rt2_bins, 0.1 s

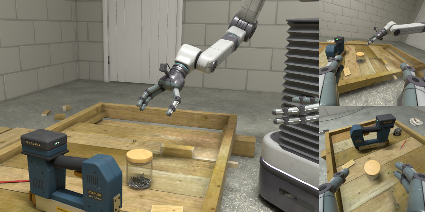R 631 -274 392, 70 25 -67, 35 -94 1, 104, tips 0 -61 145, 12 60 146, -12 59 146. L 440 92 459, 38 -91 -18, -91 -40 10, 126, tips 0 75 145, 12 -74 147, -12 -74 147. Camera 1117 634 658, -47 -85 -24, -88 48 2

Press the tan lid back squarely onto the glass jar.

1 128 128 128 128 128 128 44 128 128 128 128 128 128 128 128 128 128 128 128 128 128 128 0 128 128 128 128 128 128 128 128 128
